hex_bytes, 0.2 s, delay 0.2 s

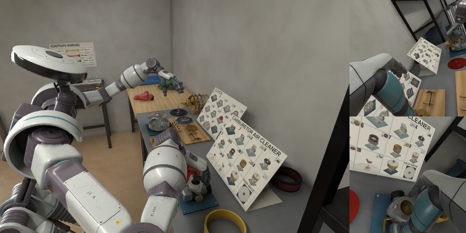R 87 672 734, 1 100 4, 98 0 -20, 49, tips 21 10 153, 21 106 155, 8 54 86. L -21 477 1381, 28 94 -22, -74 35 58, 119, tips 21 14 152, 30 -130 154, 6 -130 154. Base. Camera 774, 0 43 90, 100 1 0

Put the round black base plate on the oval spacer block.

8038007B4800800800969800800800800800800800800812800800800800800800000800800800800800800800800800800800800
